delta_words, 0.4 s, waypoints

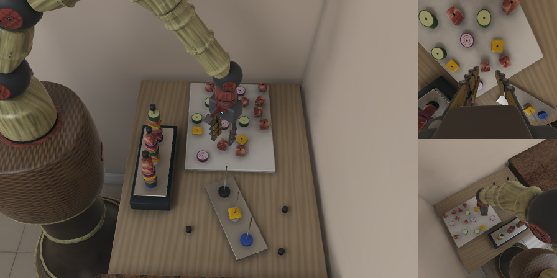R 61 1049 767, 0 100 0, 82 0 -57, 42. Base. Camera 1138, 1 81 58, 100 -1 0

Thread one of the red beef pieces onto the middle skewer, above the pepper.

R left 1 down 12 away 11 tipaway 0 B501500500
